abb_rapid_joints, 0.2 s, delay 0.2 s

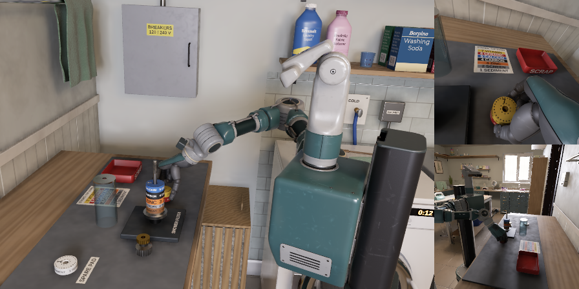R joints 106 59 -107 124 61 -57 89, 517 -103 34, 2 33 -94, 100 -10 -1, 28, tips 15 16 124, 15 74 125, 6 45 63, -10 42 56, -22 42 51. Torso joints 589. Base. Camera -74 754 580, 41 -84 -34, -89 -45 5
MoveAbsJ [105.6,58.7,-107.0,124.3,60.6,-56.6,88.9], vmax, fine, tool0;
g_MoveTo 27.9;
Set_thumb [14.8,16.5,124.4];
Set_index [15.3,73.7,125.4];
Set_middle [6.4,45.2,62.6];
Set_ring [-9.9,42.4,55.9];
Set_little [-21.8,41.6,50.6];
Set_torso [588.8];
Set_base [0.0,0.0,0.0];

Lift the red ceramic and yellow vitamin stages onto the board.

MoveAbsJ [104.6,58.6,-107.3,124.3,59.3,-56.2,89.5], vmax, fine, tool0;
g_MoveTo 12.8;
Set_thumb [15.4,32.2,121.6];
Set_index [17.1,58.3,122.3];
Set_middle [6.4,44.8,62.8];
Set_ring [-10.0,42.6,55.7];
Set_little [-21.3,41.1,51.5];
Set_base [-0.2,0.1,0.0];
